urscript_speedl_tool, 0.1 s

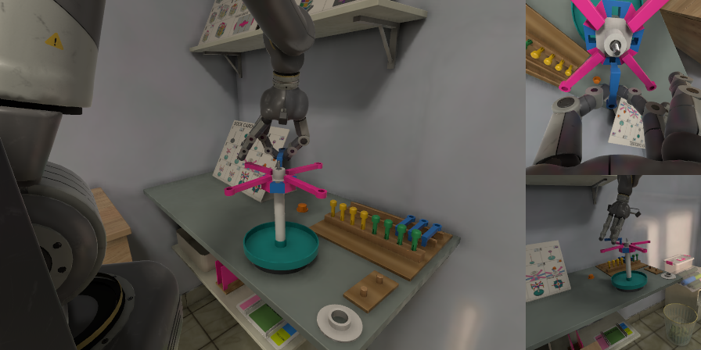R 41 177 692, -5 95 31, -99 -10 13, 7, tips 0 -17 175, 30 100 175, 0 13 178, -30 103 173. Base. Camera 444, -1 33 94, 100 4 0

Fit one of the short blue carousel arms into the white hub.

speedl(in_tool([0.012, -0.006, 0.023, -0.04, 0.00, 0.01]), a=5)
rq_move(255)
set_thumb([0.000, 0.000, 0.000])
set_index([0.000, 0.000, 0.000])
set_middle([0.000, 0.000, 0.000])
set_ring([0.000, 0.000, 0.000])
set_base([0.000, 0.000, 0.00])
